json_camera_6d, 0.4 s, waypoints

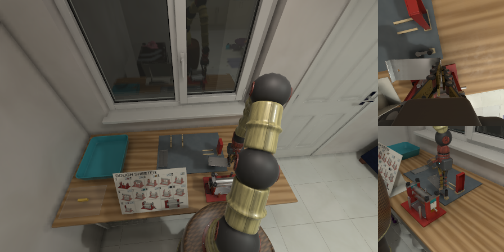R 283 240 1045, -1 66 75, 100 7 -6, 2. Base. Camera 1090, 0 -67 -74
{"arm": {"position": [0.283, 0.240, 1.045], "rotation": [0.091, -0.744, 0.662, 0.996, 0.072, -0.056], "gripper": 0.002}, "base": [0.000, 0.000, 0.000]}

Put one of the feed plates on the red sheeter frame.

{"arm": {"position": [0.310, 0.267, 1.026], "rotation": [-0.090, -0.742, 0.664, 0.996, -0.070, 0.057], "gripper": 0.000}, "base": [0.000, 0.000, 0.000]}
